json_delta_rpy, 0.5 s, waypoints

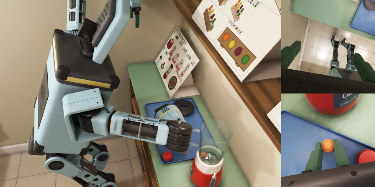R 463 -275 825, 33 -52 -79, -85 -52 -1, 23. L 381 288 1253, 0 0 -100, 0 -100 0, 110. Base. Camera 47 -1000 1889, 20 73 -65, 96 -28 -1

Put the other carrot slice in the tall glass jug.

{"right": {"position": {"x": -12.1, "y": 16.7, "z": 94.9}, "rotation": {"roll": -2.4, "pitch": 4.0, "yaw": 5.4}, "grip": 0.13}, "left": {"position": {"x": -0.3, "y": 0.0, "z": -0.5}}, "base": {"forward": -0.1, "left": -0.1, "turn_left": 0.0}}
